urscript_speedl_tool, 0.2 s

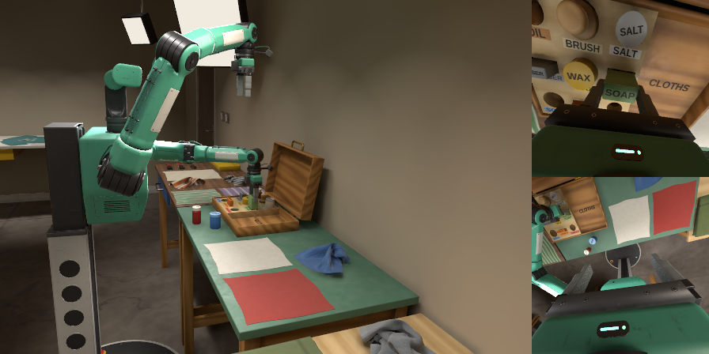R -81 43 1478, 0 100 0, 29 0 -96, 110. L -43 556 1855, 0 100 0, 35 0 -94, 58. Base. Camera 648, 1 24 97, 100 -3 0

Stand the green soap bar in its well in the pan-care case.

speedl(in_tool([0.000, 0.000, 0.000, 0.00, 0.00, 0.00]), a=5) # right
rq_move(0) # right
speedl(in_tool([-0.002, -0.001, 0.027, 0.00, -0.01, 0.00]), a=5) # left
rq_move(133) # left
set_base([0.000, 0.000, 0.00])
